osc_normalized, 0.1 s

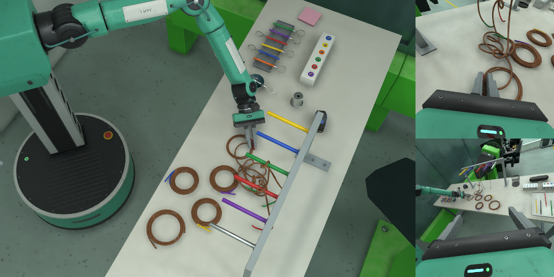R 549 -28 1291, 20 88 -44, 93 -31 -20, 110. L 459 747 866, 80 -11 -58, -14 -99 -1, 10. Camera 1164 370 2454, -44 13 -89, 31 95 -1

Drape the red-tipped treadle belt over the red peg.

[0.000, 0.000, 0.000, 0.000, 0.000, 0.000, -1.00, 0.000, 0.000, 0.037, 0.000, 0.000, 0.000, 1.00]
